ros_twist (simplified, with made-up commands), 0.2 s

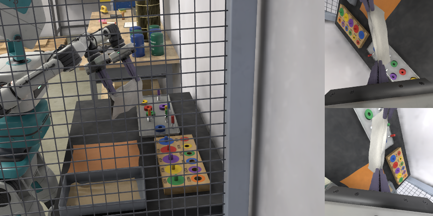R 434 79 1081, 42 -26 -87, 74 -46 50, 3. L 532 238 1080, 42 -26 -87, -74 45 -49, 2. Base. Camera 699 -1682 1756, -2 92 -40, 100 1 -5

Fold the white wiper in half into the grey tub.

right_twist: {linear: {x: 0.000, y: -0.003, z: 0.000}, angular: {x: 0.00, y: 0.00, z: 0.00}}
right_gripper: {position: 0.000}
left_twist: {linear: {x: 0.002, y: -0.003, z: 0.000}, angular: {x: 0.00, y: 0.00, z: 0.00}}
left_gripper: {position: 0.001}
cmd_vel: {linear: {x: 0.000, y: 0.000}, angular: {z: -0.45}}
